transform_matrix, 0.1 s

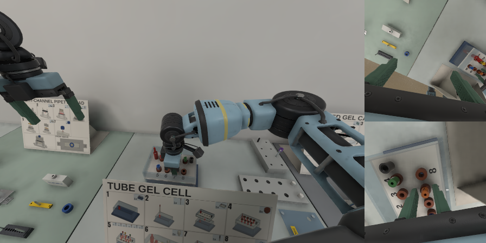R 429 -33 969, 0 -1 -100, -96 28 -1, 30. L 505 298 1200, 0 0 -100, 0 -100 0, 110. Base. Camera 156 -15 1405, 79 -13 -60, -17 -99 0
right matrix: -0.278 -0.960 0.005 0.429 -0.960 0.278 -0.005 -0.033 0.004 -0.006 -1.000 0.969; gripper: 0.030
left matrix: 1.000 0.001 0.002 0.505 0.001 -1.000 -0.001 0.298 0.002 0.001 -1.000 1.200; gripper: 0.110
base: 0.000 0.000 0.000

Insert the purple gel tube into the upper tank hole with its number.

right matrix: -0.278 -0.961 0.005 0.429 -0.961 0.278 -0.005 -0.032 0.004 -0.006 -1.000 0.977
left matrix: 1.000 0.001 0.003 0.504 0.001 -1.000 -0.001 0.298 0.003 0.001 -1.000 1.201
